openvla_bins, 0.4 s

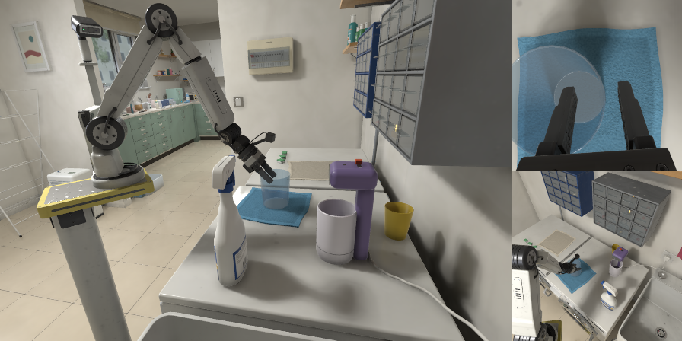R 48 20 840, 69 72 9, -28 38 -88, 36. Camera 424, -5 -94 -33

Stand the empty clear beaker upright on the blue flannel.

99 75 117 128 128 128 136
